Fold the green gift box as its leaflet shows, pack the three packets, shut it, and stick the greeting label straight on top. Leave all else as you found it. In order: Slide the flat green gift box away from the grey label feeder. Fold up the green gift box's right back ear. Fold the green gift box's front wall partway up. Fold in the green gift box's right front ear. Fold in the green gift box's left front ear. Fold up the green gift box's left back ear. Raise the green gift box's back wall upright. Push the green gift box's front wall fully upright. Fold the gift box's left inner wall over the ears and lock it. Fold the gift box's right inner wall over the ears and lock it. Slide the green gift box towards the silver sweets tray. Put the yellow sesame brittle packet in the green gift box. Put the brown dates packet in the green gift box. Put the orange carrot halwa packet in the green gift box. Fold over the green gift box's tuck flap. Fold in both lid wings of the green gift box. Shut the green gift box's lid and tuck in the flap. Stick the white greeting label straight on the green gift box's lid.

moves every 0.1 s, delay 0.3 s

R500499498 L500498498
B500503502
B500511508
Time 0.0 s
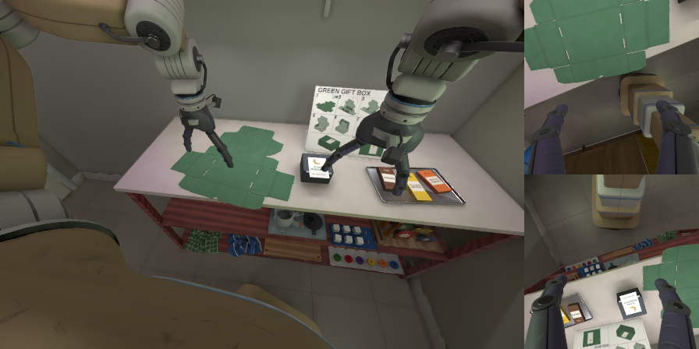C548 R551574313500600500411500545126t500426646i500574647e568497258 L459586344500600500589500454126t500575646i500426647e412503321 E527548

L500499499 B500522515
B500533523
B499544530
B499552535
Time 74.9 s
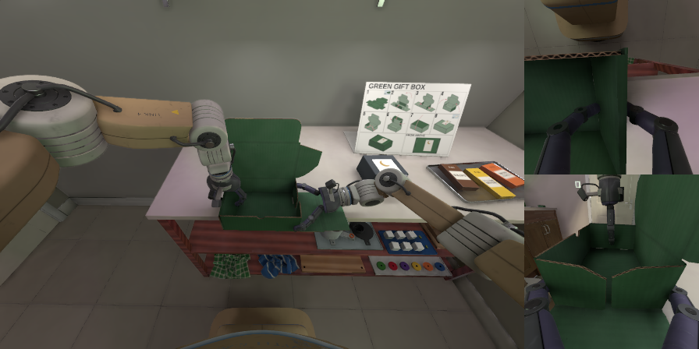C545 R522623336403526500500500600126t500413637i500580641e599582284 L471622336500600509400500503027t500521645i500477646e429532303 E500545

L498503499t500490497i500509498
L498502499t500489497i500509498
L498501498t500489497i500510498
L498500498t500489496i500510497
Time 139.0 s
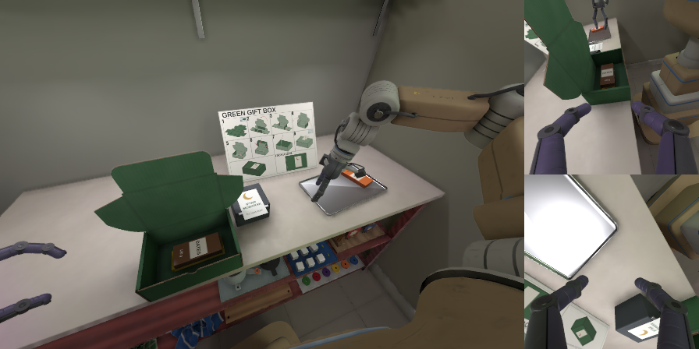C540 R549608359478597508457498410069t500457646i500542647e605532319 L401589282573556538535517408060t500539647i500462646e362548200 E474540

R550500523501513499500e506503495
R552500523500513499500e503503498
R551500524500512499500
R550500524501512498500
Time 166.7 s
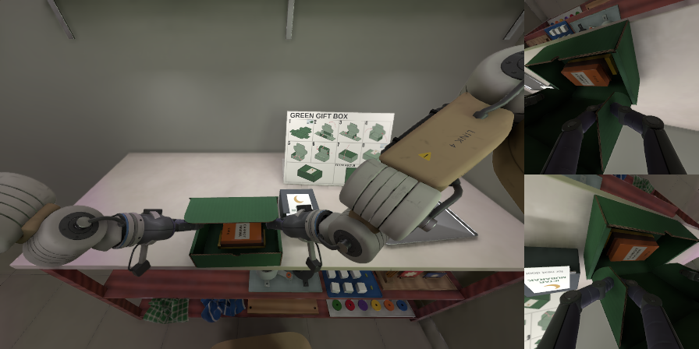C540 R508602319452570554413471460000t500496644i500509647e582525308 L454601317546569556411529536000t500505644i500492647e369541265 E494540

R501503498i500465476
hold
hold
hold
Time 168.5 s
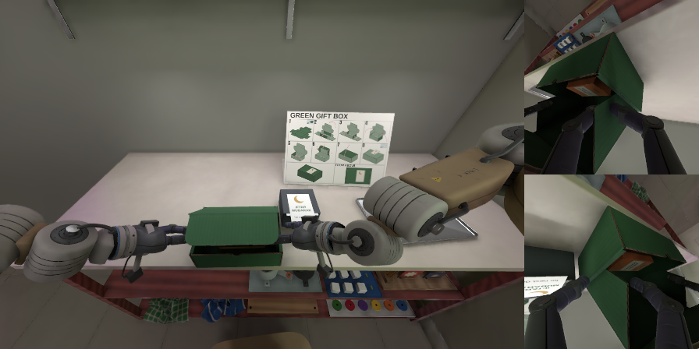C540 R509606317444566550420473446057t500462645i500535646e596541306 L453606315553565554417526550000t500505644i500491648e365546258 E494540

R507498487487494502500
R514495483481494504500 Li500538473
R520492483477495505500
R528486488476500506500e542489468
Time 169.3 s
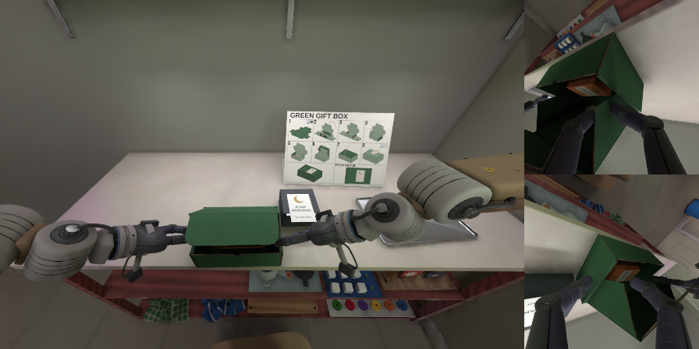C540 R516604310437574523426451453054t500464646i500535647e615538295 L453606315553565554417526550000t500505644i500491647e365546258 E494540

R499479504480517495500 Lt500486494i500538472
R498478504480518495500
R499478503480518496500
R498478503481517496500
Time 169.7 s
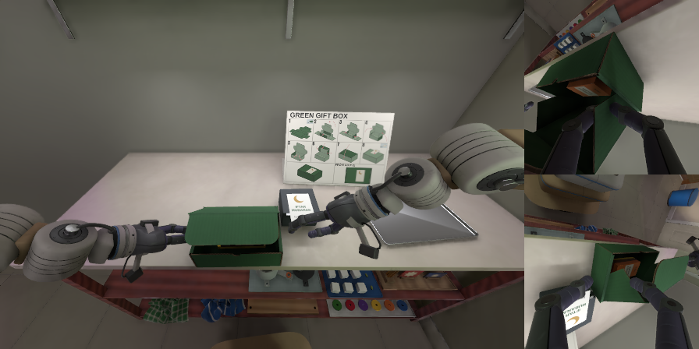C540 R523594310440580510420441490054t500464646i500535647e617528291 L453606315553565554417526550000t500505644i500491647e365546258 E494540

R497480504481517496500
R493482504480517495500e481483509
R487485502480517495500
R477490501481517496500
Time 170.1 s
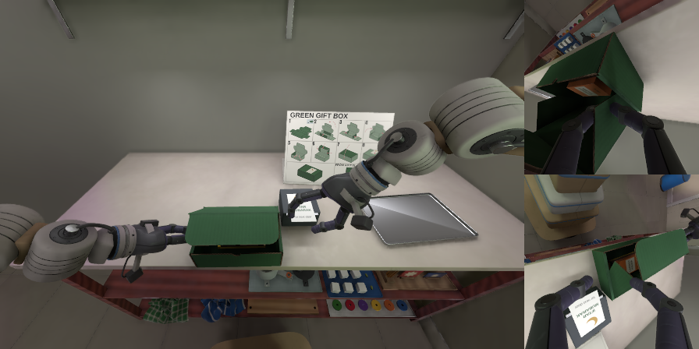C540 R522585311447585501418449527054t500464646i500535647e611521294 L453606315553565554417526550000t500505644i500491647e365546258 E494540

R470495501481518496500
R467498501481518496500
R464498500481517496500 Lt500487494i500539471
R463498499481517496500
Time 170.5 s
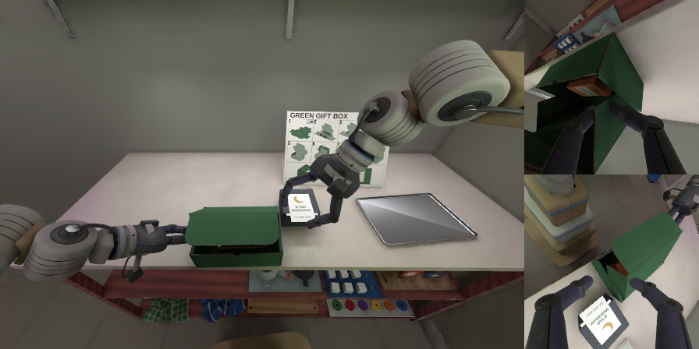C540 R515581312452587489426467559054t500464646i500535647e599517300 L453606315553565554417526550000t500505644i500491647e365546258 E494540

R463499500481518496500
R464499500481517496500
R464500500481517497500
R468504499486514498500
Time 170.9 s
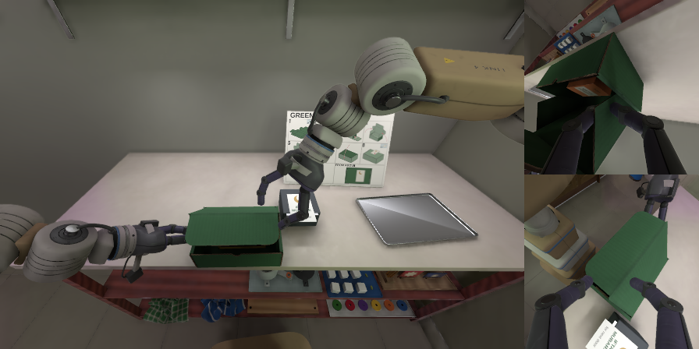C540 R500580312454585476443492581054t500464646i500535647e582519306 L453606315553565554417526550000t500505644i500491647e365546258 E494540

R472509499491509498500e472509504
R478511499496504499500
R483511499
R492507499 Lt500488495i500539470
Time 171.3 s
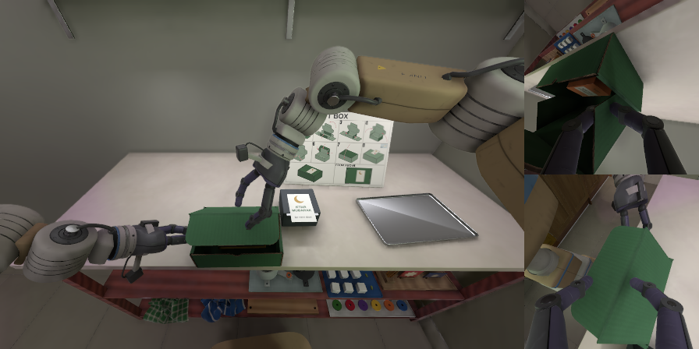C540 R487581312452581467460513591054t500464646i500535647e571522308 L453606315553565554417526550000t500505644i500491647e365546258 E494540

hold
R501500498500500501500
hold
Lt500490496i500531479
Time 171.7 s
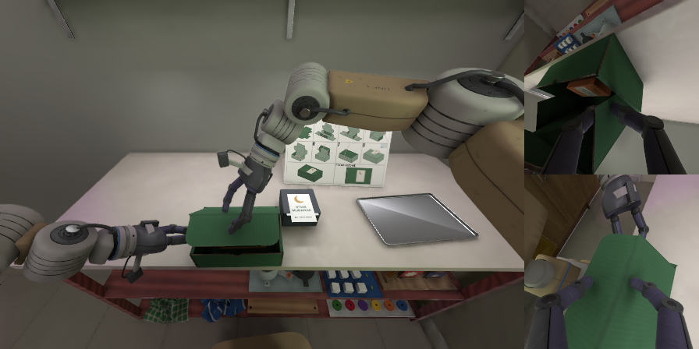C540 R479585312452580466464517592054t500464646i500535646e564525309 L454606315553565554417526550000t500505644i500491647e365546258 E494540

Lt500497499i500512495
Lt500501500i500499500
Lt500503500i500497500
Lt500505500i500495499
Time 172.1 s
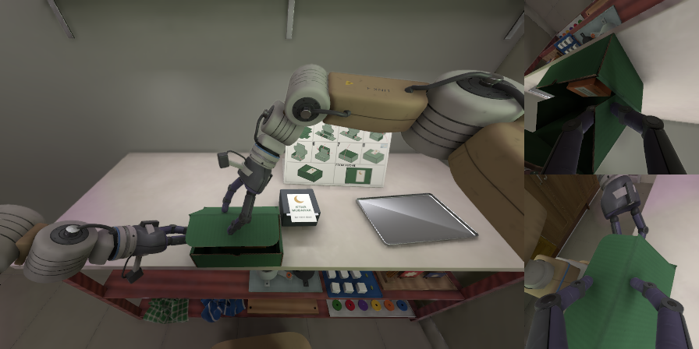C540 R479585312451580466464517592055t500464646i500535646e564525309 L454606315553565554418526550000t500505644i500491648e365546258 E494540

Lt500516501i500487498
Lt500518501
Lt500513501i500492499
Lt500503501i500498500
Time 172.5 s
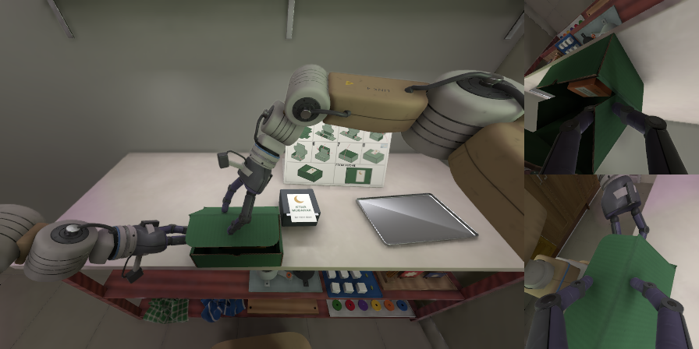C540 R479585312451580466464517592055t500464646i500535646e564525309 L454606315554565553418526551009t500511645i500486647e365546258 E494540

hold
Ri500499501
Lt500499500i500501500
L500499498499500500500
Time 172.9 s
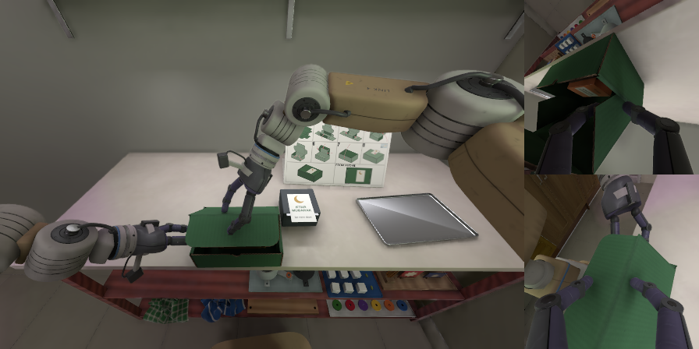C540 R479585312451580466464517592055t500464646i500535646e564525309 L454606315554565553418526551028t500523646i500478646e365546258 E494540

L498499491495501499500
L495498484490501499500
Ri500499500 L488494482485500498500
L482490484482500497500
Ri500498499 L476487490482498496500e492485483
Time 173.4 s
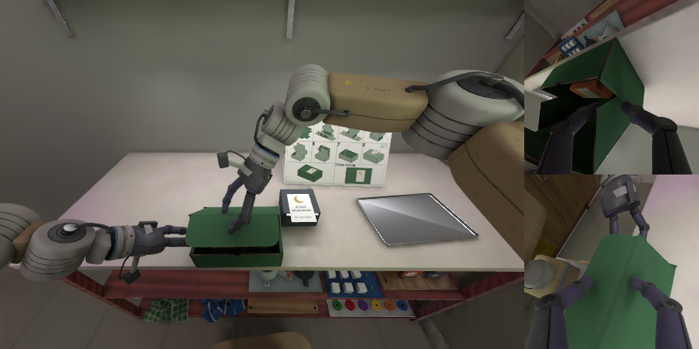C540 R479585312451580466464517592054t500464646i500535647e564525309 L452606312555568548419531549026t500522646i500479646e364545256 E494540

L473486497482497495500e495486486
L479490513482497493500
R502499499 L486496530482497491500
L494503544484497490500
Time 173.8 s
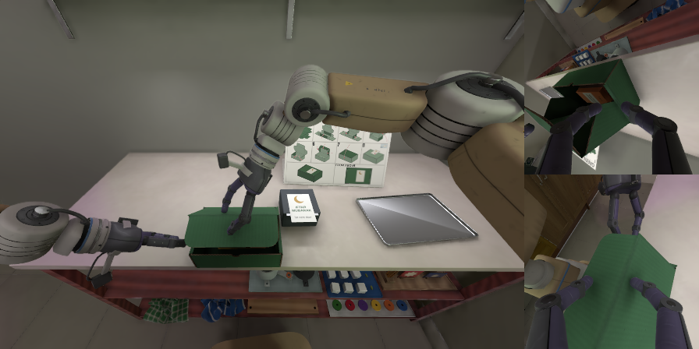C540 R479586312451580466464517592054t500464646i500535647e564525309 L443602307559575531420547538027t500522646i500478647e361540250 E494540

L498507551485497490500
L499509554485497490500
L501510553485497490500
L512516548486498490500
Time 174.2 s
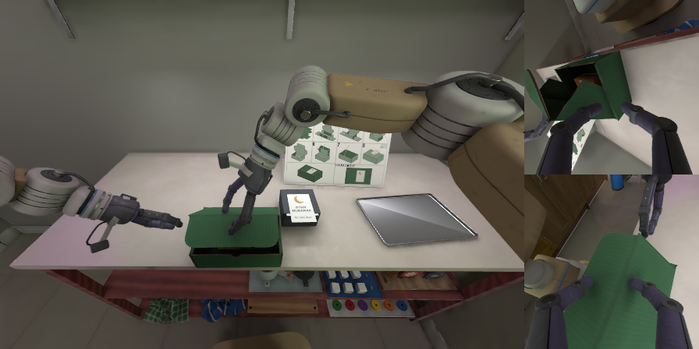C540 R479586312451580466464517592054t500464646i500535646e564525309 L439603323568571516427565521027t500522646i500479647e368540262 E494540

R501499498501500500500 L524522540489500491500
R502501499504500500500 L535525527492502493500
R502504500509500500500 L540525515495503494500
R502508501513501500500 L540519504498503496500
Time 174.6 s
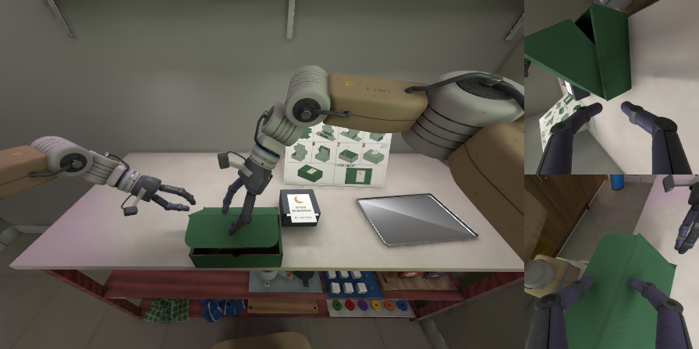C540 R479586312451580466464517592054t500464646i500534646e564525309 L444610343578562502438578505027t500522646i500479647e388546283 E494540

R502510501516501500500i500500501 L536512497499502498500
R502514502515501500500 L529506494
R501517503513500500500t500501500 L524502493
R501520506 L514500494
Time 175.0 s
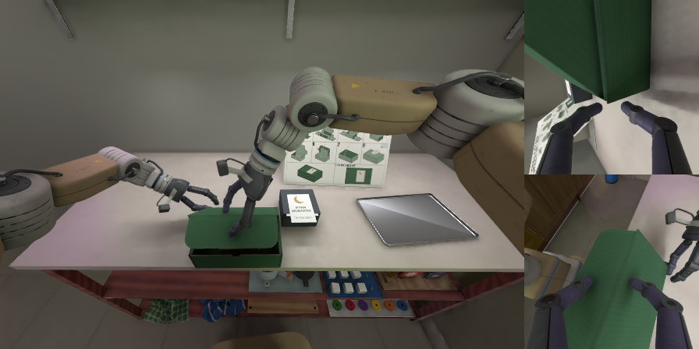C540 R479589313451585480465501594054t500464646i500534646e567525309 L459618346582557495443582503027t500522646i500479647e406554291 E494540

R501520509503500500500 L505499497
R501520509502500500500t500503500i500500499
R501520506504500500500
R501516498510500500500t500503499i500498499
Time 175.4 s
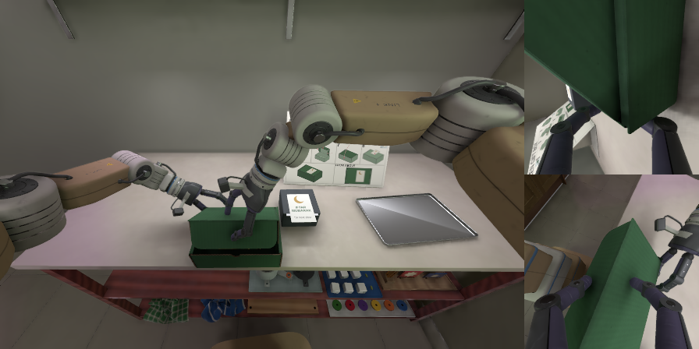C540 R479597316450586490465490593057t500462646i500535647e567528310 L466619345582557495443582503027t500522646i500479647e406555291 E494540

R502511491515500500500t500506499i500492499
R502508488515500500500t500511498i500484498
R501504489511500500500t500514498i500478496
R501502492507500500500t500508499i500485498
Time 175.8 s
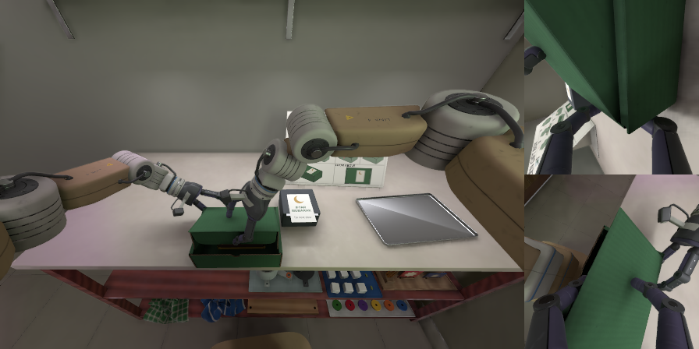C540 R479603316450587502465478591060t500461646i500537646e567531310 L466619345582557495443582503027t500522646i500479647e406555291 E494540

R501501495502499500500t500503500i500489499
hold
hold
hold
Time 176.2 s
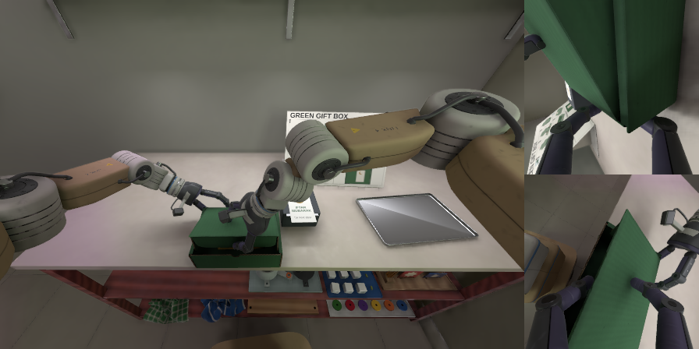C540 R479604314450585512465467588053t500466646i500536646e567531310 L466619345582557495443582503027t500522646i500479647e406555291 E494540

Ri500490499
Rt500503499i500491499 L501499497
Rt500502499i500492499
L501499497
Rt500504500i500490499 L501498497
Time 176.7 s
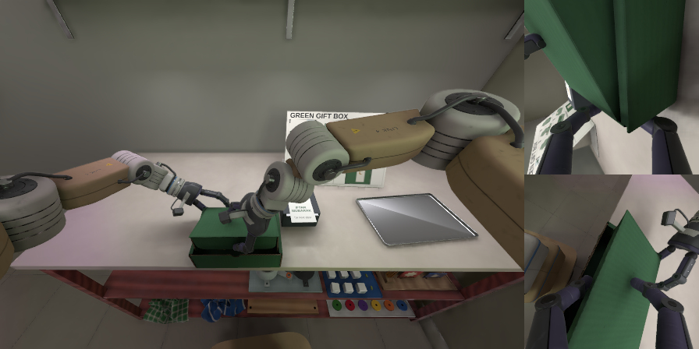C540 R479604314450585512465467588055t500464646i500536647e567531310 L466619345582557495443582503027t500522646i500479647e406555291 E494540

Ri500489499
Rt500505499
R500502497497500499500
R500505495493500499500t500505499
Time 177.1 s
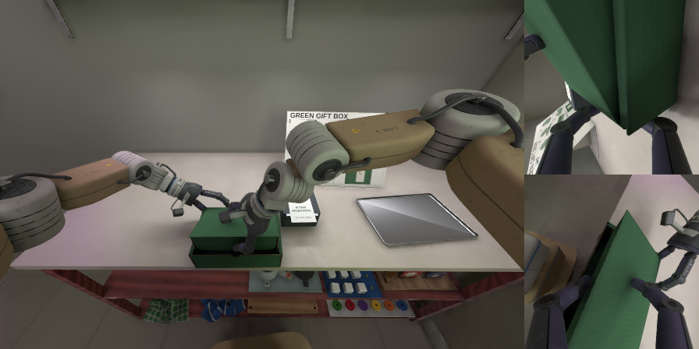C540 R479604314449585512465467588057t500463646i500536647e567531310 L466619345582557495443582503027t500522646i500479647e405555291 E494540

R501507493488499500500
R501507492484499500500
R501506493482499499500
R500505494482499499500t500507499i500487498
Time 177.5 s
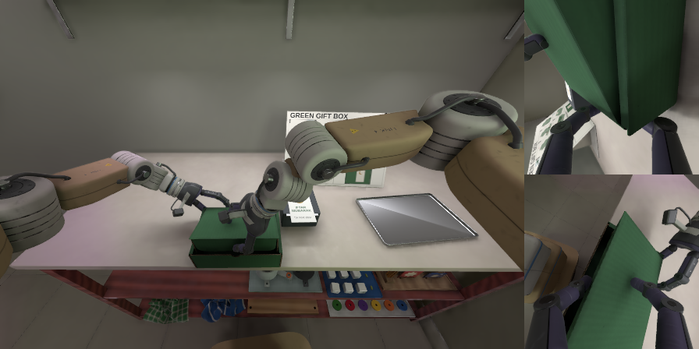C540 R479605313450586508465472590057t500463646i500536647e568533310 L466619345582557495443582503027t500522646i500479647e405555291 E494540

R500505496483499499500t500507499i500486498
R501506497485500500500t500508499i500488498
R501505497488500500500t500503500i500497500
R501505496490500500500t500495501i500510502
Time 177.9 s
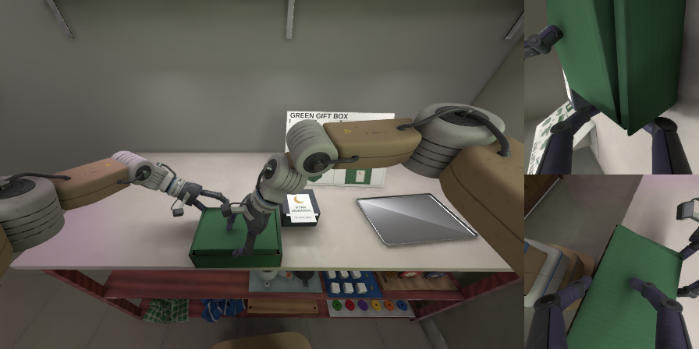C540 R479607311450586490465491593052t500464646i500533646e568536311 L466619345582557495443582503027t500522646i500479647e405555291 E494540

R501504497493500500500i500514502
Ri500514502
Ri500515502
Ri500516502
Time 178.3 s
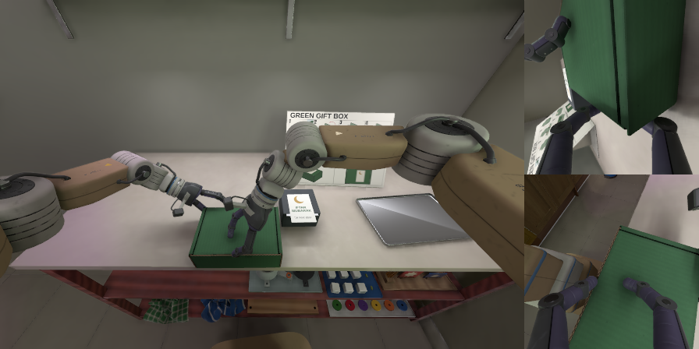C540 R479610309450583474465508593042t500468646i500526645e567541311 L466619345582557495443582503027t500522646i500479647e405555291 E494540

R500499499500500500500i500517502
Ri500518502
Ri500516502
Ri500513501
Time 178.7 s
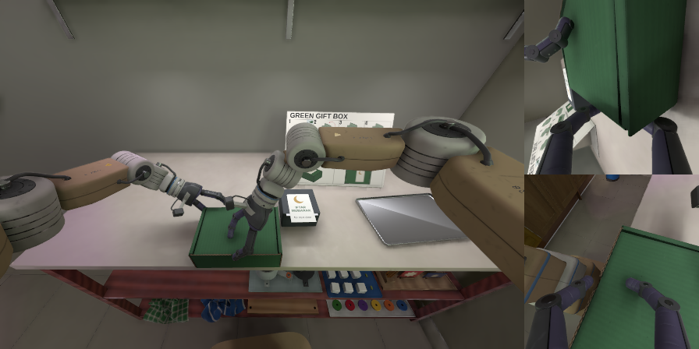C540 R479610309450582473465509593048t500465646i500529645e567541311 L466619345582557495443582503027t500522646i500479647e405555291 E494540

hold
R501501500
R501503500499500499500i500510501
R501505500498500498500
R501505500i500509502
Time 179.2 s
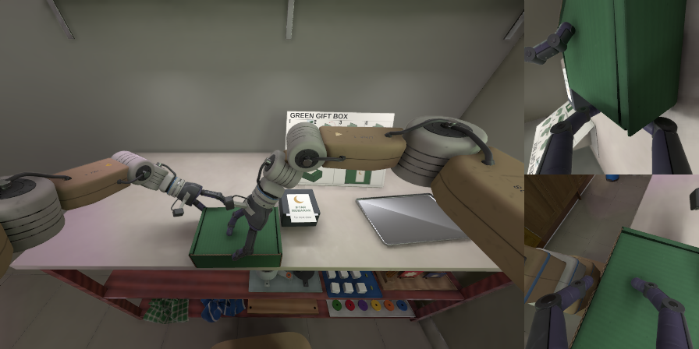C540 R479609309450582473464508593056t500465646i500537646e567541311 L466619345582557495443582503027t500522646i500479647e405555291 E494540

hold
Ri500509502
hold
R503500499t500508500i500496502 L497497500t500502500i500498500
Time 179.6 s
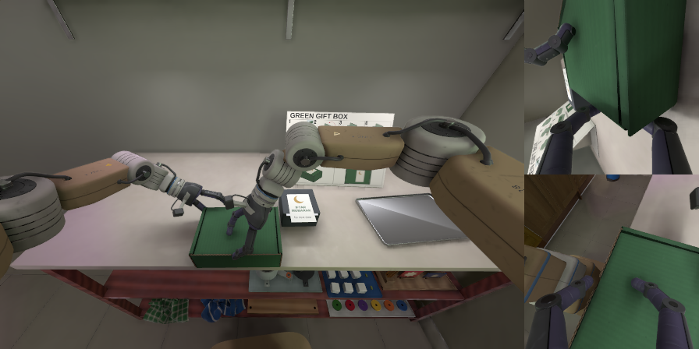C540 R479609310450582473464509593055t500465646i500536646e566540311 L466619345582557495443582503027t500522646i500479647e405555291 E494540

R506486499499501499500t500512500i500489501 L488493504
R512475502502501500500 L476488506
R523473508512502502500t500505500i500493499 L464483501
R533481514521504504500i500497499 L457480496
R538488518525505505500t500505499i500492498e551490491 L456475494500499502500
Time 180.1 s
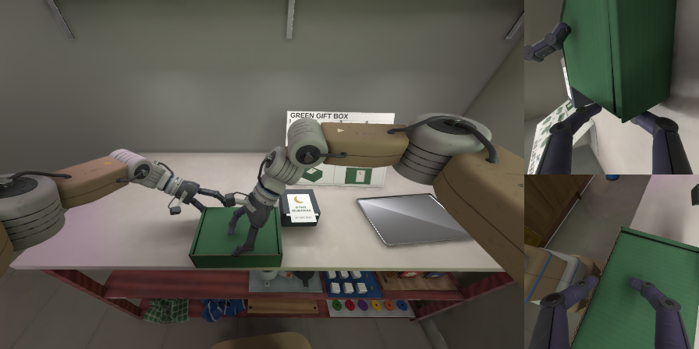C540 R481606310450583474465509593042t500473646i500531648e567539311 L462618346582557495443582503029t500524646i500477647e406555291 E494540

R538493519525504505500t500501500i500498500 L469470495500497506500
R538495520526504505500t500505499i500493499 L496463498499495513500
R537496519527504505500t500498501i500500501 L522459501499493519500
R538496519527504506500t500498500 L536457502499492522500
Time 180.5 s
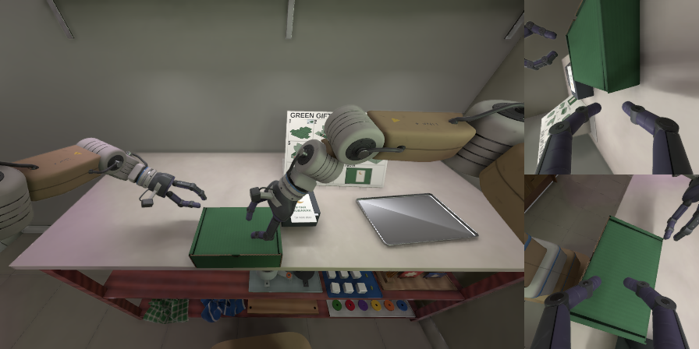C540 R496599318444583506471474592027t500478646i500523646e589533307 L443608346580560497440580502030t500524646i500477647e397545288 E494540

R537497519526505506500 L536460501499492520500
R537497520527505506500i500501500 L532465501500493518500
R536497520527505505500 L524473501500495514500
R536497520527505506500 L513484500
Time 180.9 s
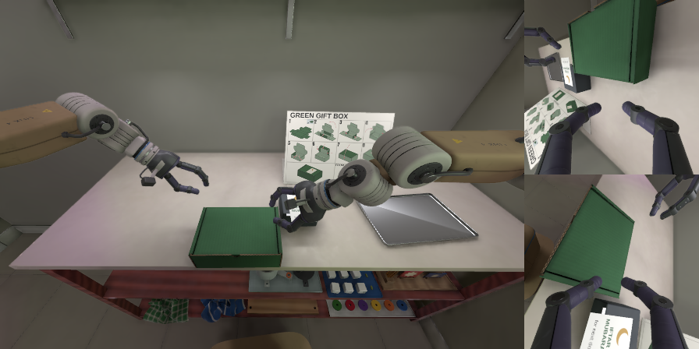C540 R511597328439569538480439577029t500477646i500522647e608540299 L454592348560580504421560493030t500524646i500477647e400529288 E494540

R536497521527505506500 L504495499500499502500
R536497523528505505500
R534497526526505504500e513524471
R523497531518503503500e502511492 L499499498
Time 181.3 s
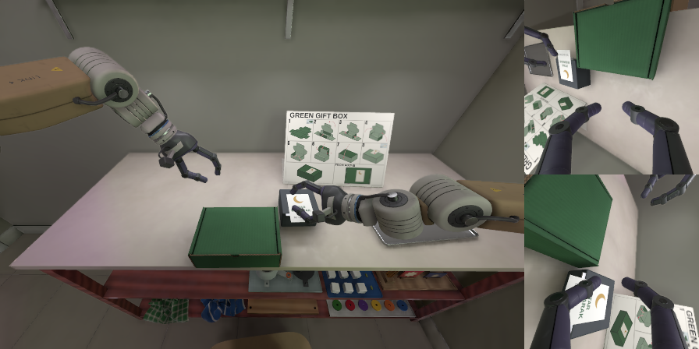C540 R525596337437545564491414551030t500476646i500523647e625555282 L460585349549587507414550489030t500524646i500477647e408522289 E494540

R511497531510502503500
R501498519
hold
hold
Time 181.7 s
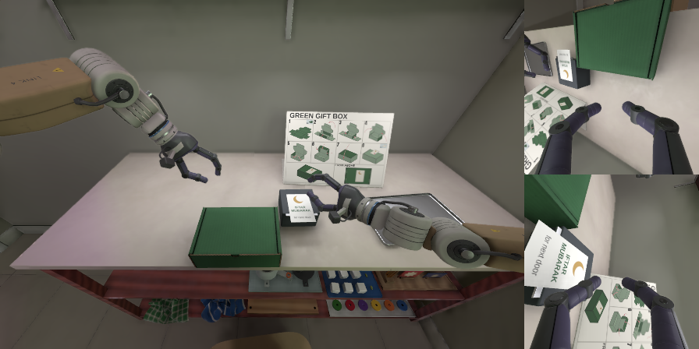C540 R536595350439524576496404527030t500476646i500523647e628561275 L460585349549587507414550489030t500524646i500477647e408522289 E494540

hold
hold
hold
R498499499 L498500499
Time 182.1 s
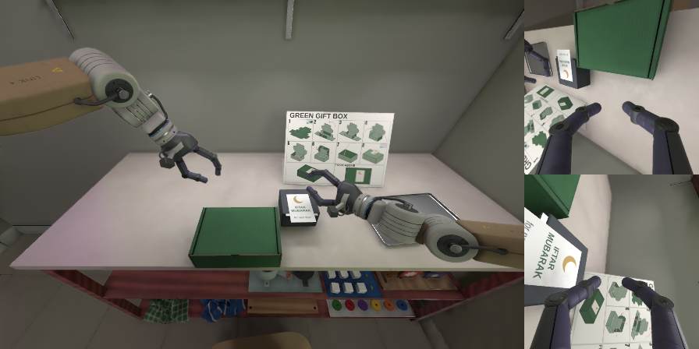C540 R536595351440523576497404527030t500476646i500523647e628562276 L460585349549587507414550489030t500524646i500477647e408522289 E494540

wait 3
B498501499
B490505494
R498498498 B476513486
B462520479
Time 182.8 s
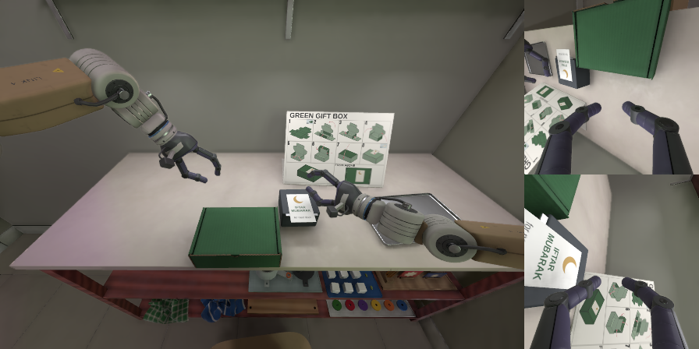C540 R536595351440523576497404527030t500476646i500523647e628562276 L459586349549587507414550489030t500524646i500477647e408522289 E494540

B454524475
B454524474
B458523476
B467517482
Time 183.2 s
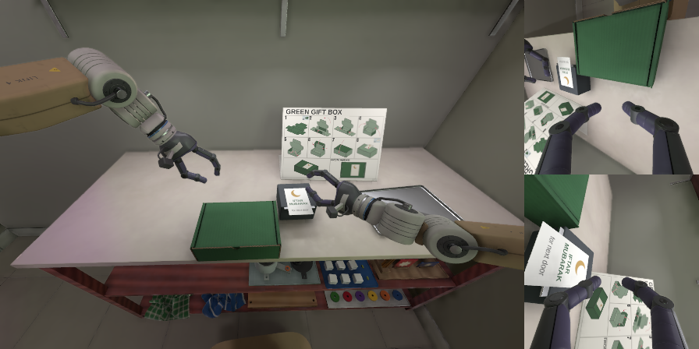C541 R535595350439523576497404527030t500476646i500523647e627562271 L459585348549587507414550489030t500524646i500477647e406522286 E494540

B481509490
hold
hold
hold
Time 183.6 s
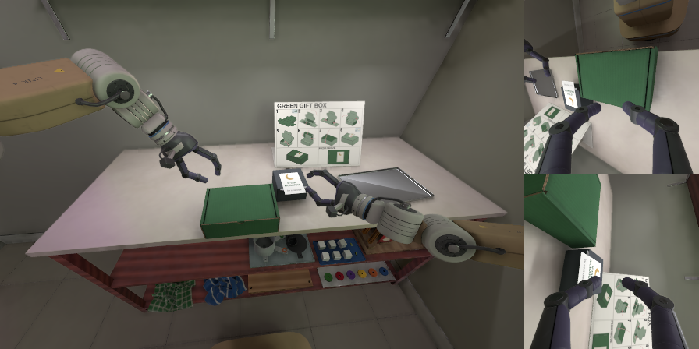C540 R535595352440523576497404526030t500476646i500523647e628562277 L459586350550587507414550490030t500524646i500477647e409522291 E494540

R500497496
hold
hold
hold
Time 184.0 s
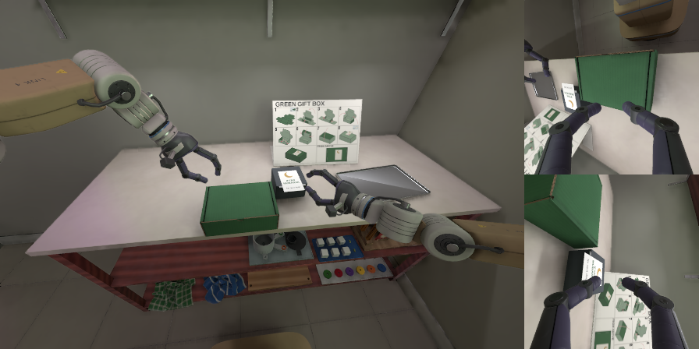C540 R535596352440523576497404527030t500476646i500523647e627562276 L459586349549587507414550489030t500524646i500477647e408522289 E494540

hold
hold
hold
R496510502
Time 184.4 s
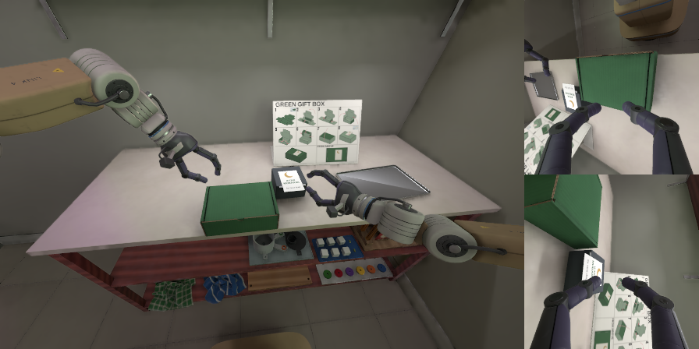C540 R535595351440523576497404527030t500476646i500523647e628562276 L459586349549587507414550489030t500524646i500477647e408522289 E494540

R492523505
R488535508501500499500
R487538510
R487531515
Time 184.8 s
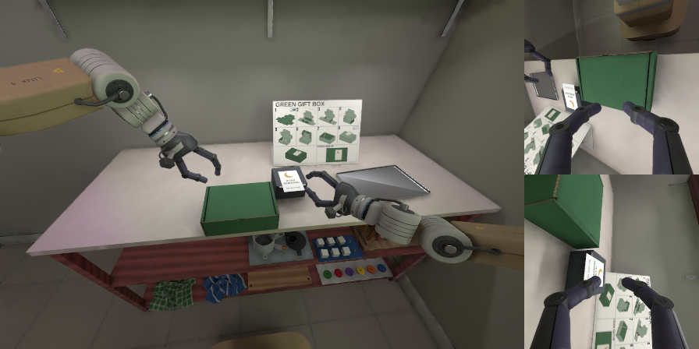C540 R534600353439523576497404527030t500476646i500523647e625565278 L459586349549587507414550489030t500524646i500477647e408522289 E494540

R488518519
R489509520
R491503517
R495499510500500500500
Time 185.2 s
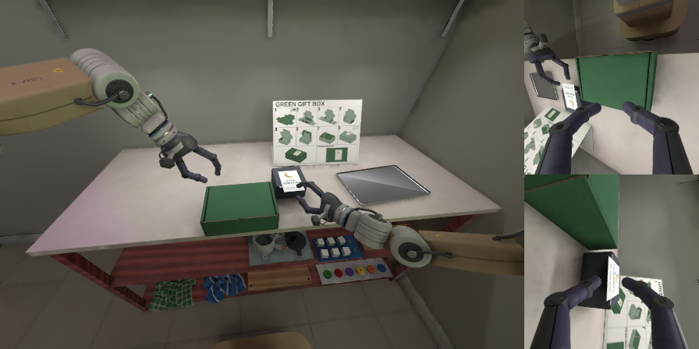C540 R530612358440522576497403526030t500476646i500523647e619572281 L459586349549587507414550489030t500524646i500477647e408522289 E494540

R498498503
Re498497504
hold
hold
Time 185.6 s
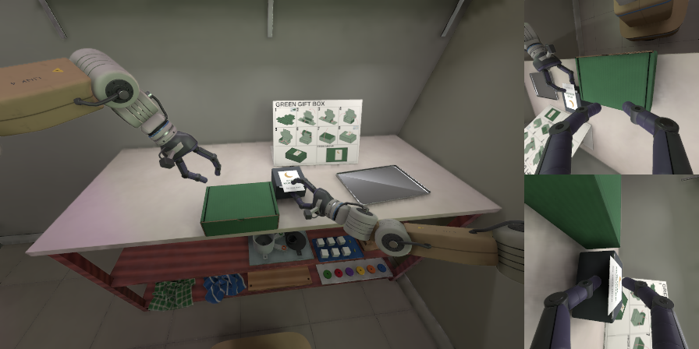C540 R527614364439522576497403526030t500476646i500523647e614575285 L459586349549587507414550489030t500524646i500477647e408522289 E494540

Rt500504500i500495500
hold
Rt500504500i500495500
Rt500504500i500495500
